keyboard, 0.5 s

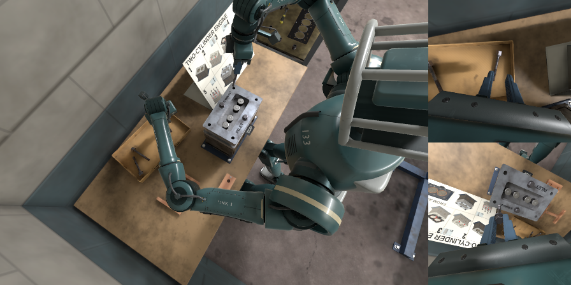R 71 559 448, -4 100 -4, 5 -4 -100, 16. L -218 799 380, -11 96 26, 84 -5 54, 26. Base. Camera 898, -1 95 32, 100 1 0

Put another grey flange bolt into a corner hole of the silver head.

R> d1 f11 w10 i2 q7 l2 x16 L> a8 f20 w4 k1 e3 j2
